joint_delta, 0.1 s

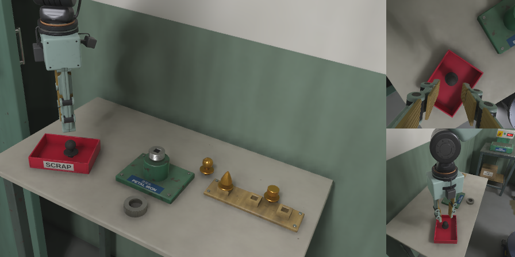R joints -29 47 90 0 43 -110, 787 414 129, 1 0 -100, -65 -76 0, 48. Torso joints 162. Camera 74 -277 713, 77 35 -53, 46 -88 8

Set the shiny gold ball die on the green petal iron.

R527493500501511512500
